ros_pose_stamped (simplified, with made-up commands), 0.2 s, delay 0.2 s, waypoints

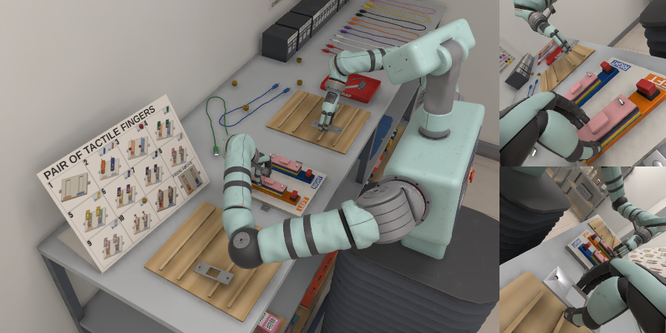R 380 -248 928, 0 2 -100, 0 100 2, 29, tips 13 19 104, 18 60 105, 4 61 105. L 454 56 902, -10 1 -99, -1 100 1, 28, tips 12 -18 105, 17 -59 105, 3 -59 105. Base. Camera 15 927 1847, 36 -64 -68, -87 -50 1
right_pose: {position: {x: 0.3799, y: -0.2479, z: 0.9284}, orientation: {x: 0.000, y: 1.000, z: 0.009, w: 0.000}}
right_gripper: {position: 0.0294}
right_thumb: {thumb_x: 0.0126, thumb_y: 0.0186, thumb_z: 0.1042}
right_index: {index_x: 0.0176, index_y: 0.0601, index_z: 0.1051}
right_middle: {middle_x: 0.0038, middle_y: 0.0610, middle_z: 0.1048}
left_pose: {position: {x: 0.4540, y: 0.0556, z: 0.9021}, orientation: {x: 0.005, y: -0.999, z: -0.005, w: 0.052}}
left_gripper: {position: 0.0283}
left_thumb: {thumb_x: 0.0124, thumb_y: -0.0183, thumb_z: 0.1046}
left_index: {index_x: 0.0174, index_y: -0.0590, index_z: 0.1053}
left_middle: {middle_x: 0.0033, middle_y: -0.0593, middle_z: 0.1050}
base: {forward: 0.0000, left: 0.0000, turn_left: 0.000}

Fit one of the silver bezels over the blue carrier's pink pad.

right_pose: {position: {x: 0.4044, y: -0.1592, z: 0.9305}, orientation: {x: 0.000, y: 1.000, z: 0.013, w: 0.000}}
right_gripper: {position: 0.0154}
right_thumb: {thumb_x: 0.0136, thumb_y: 0.0318, thumb_z: 0.1014}
right_index: {index_x: 0.0173, index_y: 0.0508, index_z: 0.1031}
right_middle: {middle_x: 0.0038, middle_y: 0.0566, middle_z: 0.1037}
left_pose: {position: {x: 0.4551, y: 0.0574, z: 0.9153}, orientation: {x: 0.005, y: -0.999, z: -0.005, w: 0.053}}
left_gripper: {position: 0.0448}
left_thumb: {thumb_x: 0.0124, thumb_y: -0.0108, thumb_z: 0.1046}
left_index: {index_x: 0.0174, index_y: -0.0679, index_z: 0.1052}
left_middle: {middle_x: 0.0033, middle_y: -0.0695, middle_z: 0.1056}
base: {forward: 0.0003, left: -0.0009, turn_left: 0.000}
